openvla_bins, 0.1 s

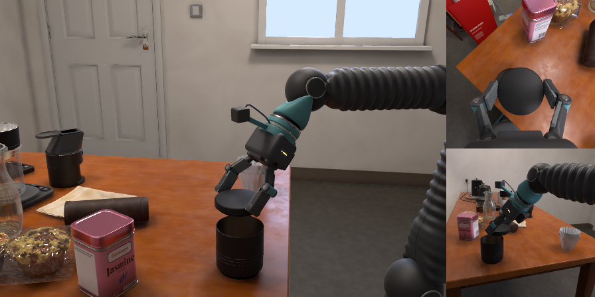R 23 89 733, -55 83 -10, -55 -26 80, 82. Camera 430, 0 -95 -31

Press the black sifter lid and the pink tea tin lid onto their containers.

128 133 125 128 127 127 181
